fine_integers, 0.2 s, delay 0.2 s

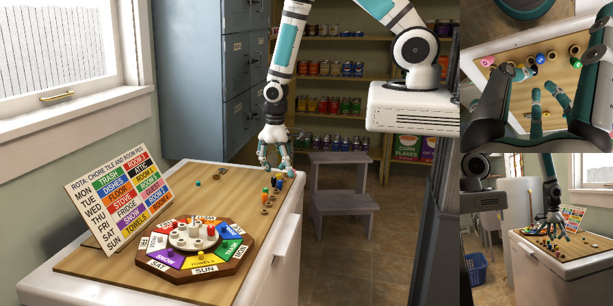R 443 -12 89, 0 0 -100, 93 38 0, 31, tips 0 -24 146, 111 -36 131, 14 19 147, -14 19 147, -113 -37 129. Base. Camera 162 1226 568, 31 -89 -32, -94 -33 -1
44296,-1181,8928,-17511,-26069,-36,3107,0,-2351,14620,11140,-3618,13056,1415,1900,14689,-1389,1884,14654,-11301,-3667,12901,0,0,0

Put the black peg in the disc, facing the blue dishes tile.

44237,-1751,6842,-17516,-26064,-15,3082,0,-2360,14620,11295,-3674,12919,1457,1936,14690,-1393,1894,14651,-11306,-3675,12927,5,-1,-1
